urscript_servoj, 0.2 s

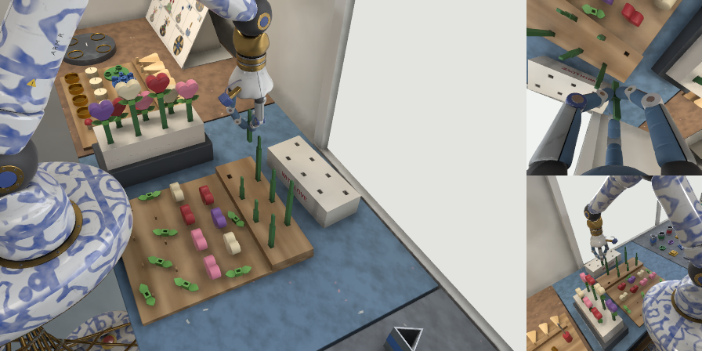R joints -5 30 1 99 -1 51 -78, 532 51 193, 0 0 -100, 8 100 0, 5, tips 0 -9 146, 10 5 146, -10 6 147. Torso joints 588. Base. Camera 131 -592 792, 40 58 -71, 84 -54 4
servoj([-0.0941, 0.5303, 0.0189, 1.7258, -0.0141, 0.8855, -1.3699])
rq_move(245)
set_thumb([0.000, -0.009, 0.146])
set_index([0.010, 0.005, 0.146])
set_middle([-0.010, 0.006, 0.147])
set_torso([0.588])
set_base([0.000, 0.000, 0.0000])

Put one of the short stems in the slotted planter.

servoj([-0.0512, 0.6554, 0.0277, 1.5144, -0.0223, 0.9719, -1.4381])
rq_move(255)
set_thumb([0.000, -0.008, 0.145])
set_index([0.003, 0.003, 0.143])
set_middle([-0.004, 0.003, 0.144])
